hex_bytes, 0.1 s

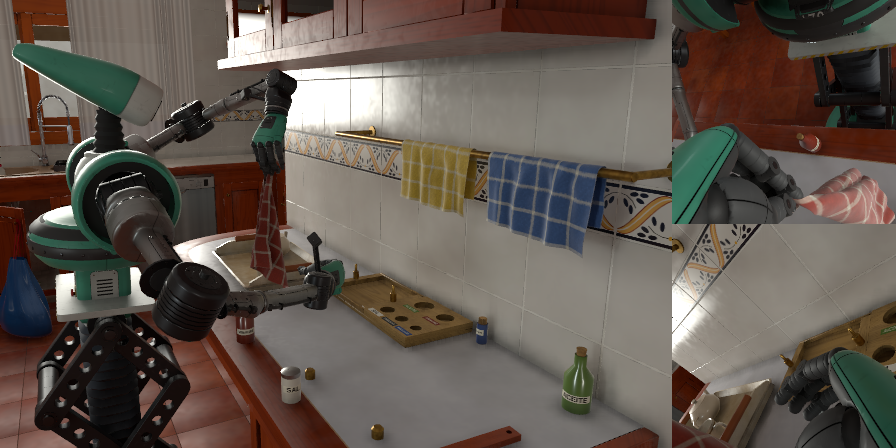R -59 417 1289, -54 18 82, 84 2 54, 42, tips 15 19 124, 21 76 125, 4 76 125, -13 76 122, -27 79 109. L -173 197 1424, 10 97 23, 40 -25 88, 0, tips 14 -49 122, 22 -52 126, 5 -51 127, -12 -47 122, -28 -49 109. Base. Camera 591, 0 23 97, 100 1 0

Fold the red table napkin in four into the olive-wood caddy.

8077B78998438087FDA2D8008008008008008008008008008007F4800800800800800800800800800800FE7800800800800800800800800800800800800800800800800800800
